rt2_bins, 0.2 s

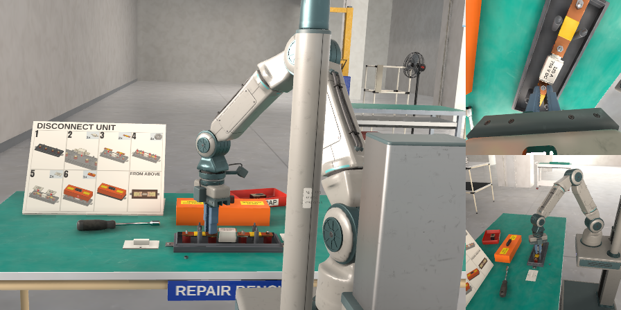R 435 256 899, -1 0 -100, -90 -43 0, 13. Base. Camera -860 358 1339, 98 -12 -18, -11 -99 4

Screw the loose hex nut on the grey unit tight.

0 125 127 128 130 129 204 225 128 128 128
